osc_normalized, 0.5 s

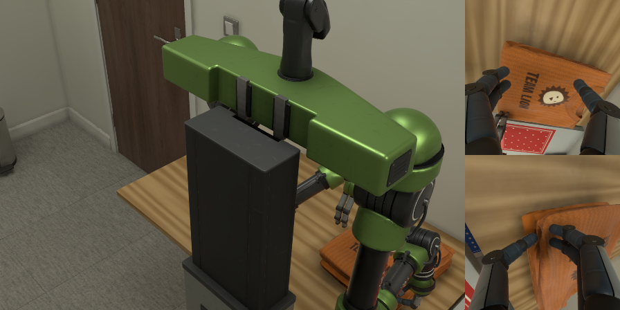R 351 -155 863, 0 44 -90, 0 90 44, 17, tips 0 -16 143, 12 18 145, -12 17 145. L 447 86 967, 0 1 -100, 99 14 0, 100, tips 0 59 146, 12 -58 147, -12 -58 146. Base. Camera -715 -625 2109, 56 60 -58, 73 -68 0

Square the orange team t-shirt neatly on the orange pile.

[-0.004, -0.002, 0.025, 0.000, 0.000, 0.000, 0.54, 0.000, -0.067, 0.027, 0.000, 0.043, 0.014, 0.000, 0.050, 0.016, 0.000, 0.000, 0.000, 0.000, 0.000, 0.000, -0.59, 0.000, 0.000, 0.000, 0.000, 0.000, 0.000, 0.000, 0.000, 0.000, 0.000, 0.000, 0.000]
